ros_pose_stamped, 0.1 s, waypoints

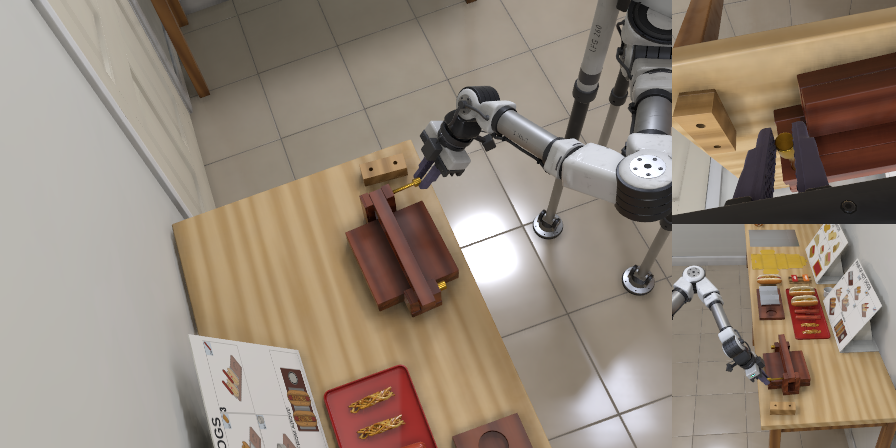R 626 -259 86, 49 -26 -83, 47 89 0, 16. Base. Camera 1232 269 1456, -27 -39 -88, -64 76 -14
pose: {position: {x: 0.6263, y: -0.2594, z: 0.0859}, orientation: {x: 0.230, y: 0.929, z: -0.068, w: 0.281}}
gripper: {position: 0.0162}
base: {forward: 0.0000, left: 0.0000, turn_left: 0.000}

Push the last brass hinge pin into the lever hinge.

pose: {position: {x: 0.6317, y: -0.2619, z: 0.0864}, orientation: {x: 0.236, y: 0.929, z: -0.070, w: 0.276}}
gripper: {position: 0.0004}
base: {forward: 0.0000, left: 0.0005, turn_left: 0.000}
